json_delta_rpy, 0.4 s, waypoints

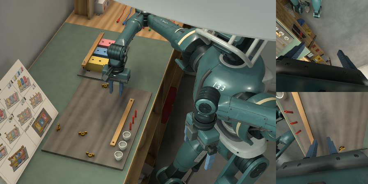R 343 -330 109, 1 0 -100, 76 -65 1, 32. L 323 263 345, 0 0 -100, 0 100 0, 110. Base. Camera 879 947 1336, -34 -67 -66, -91 42 4

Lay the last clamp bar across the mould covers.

{"right": {"position": {"x": 8.6, "y": 91.6, "z": -31.3}, "rotation": {"roll": 0.5, "pitch": 0.4, "yaw": -0.5}}, "left": {"position": {"x": 0.1, "y": 0.1, "z": -0.1}}, "base": {"forward": -0.1, "left": -0.1, "turn_left": 0.0}}
